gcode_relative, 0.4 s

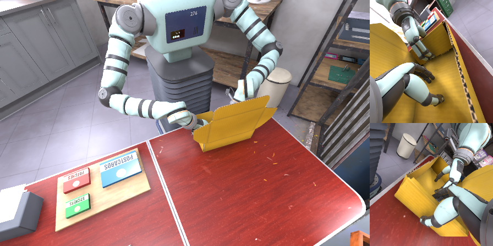R 465 -102 27, 0 -1 -100, 16 99 -1, 37, tips 13 17 104, 18 66 105, 4 66 105. L 477 15 15, 1 0 -100, -39 92 -1, 41, tips 13 -13 104, 18 -66 105, 4 -66 105. Base. Camera 875 -333 636, -62 24 -75, 41 91 -5

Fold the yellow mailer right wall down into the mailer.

T1 G91 G1 X-1.3 Y-4.6 Z0.2 A-7.2 B1.2 C-0.1 S5.4
T1 M100 (thumb) 1.4 22.4 -4.8
T1 M100 (index) -0.7 -15.5 -2.4
T1 M100 (middle) 0.0 -9.8 -1.6
T2 G91 G1 X0.1 Y0.4 Z-0.2 A0.0 B0.0 C0.0 S39.1
T2 M100 (index) -1.3 0.1 -0.2
